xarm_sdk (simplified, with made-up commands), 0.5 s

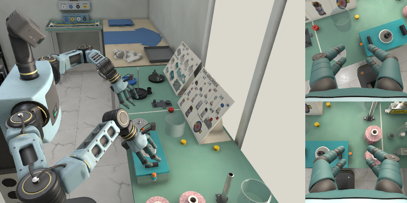R 483 -257 232, 57 0 -82, 0 -100 0, 50, tips 18 -33 131, 19 33 131, -19 33 131, -19 -33 131. L 458 128 233, 54 -20 -82, -34 -94 0, 50, tips 18 33 131, 19 -33 131, -19 -33 131, -19 34 131. Base. Camera 335 -891 885, 19 82 -54, 98 -20 3
right.set_servo_cartesian([483.3, -256.7, 231.6, 180.0, -34.9, -0.1])
right.set_gripper_position(381)
right.move_thumb(18.3, -33.1, 131.0)
right.move_index(18.6, 33.1, 131.4)
right.move_middle(-18.6, 33.3, 130.9)
right.move_ring(-18.6, -33.4, 131.0)
left.set_servo_cartesian([457.9, 127.7, 232.6, 179.7, -35.0, -20.0])
left.set_gripper_position(384)
left.move_thumb(18.3, 33.2, 131.4)
left.move_index(18.6, -33.4, 130.8)
left.move_middle(-18.6, -33.3, 131.2)
left.move_ring(-18.6, 33.7, 131.2)
base.move(0.0, 0.0, 0.0)

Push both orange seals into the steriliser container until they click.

finish()
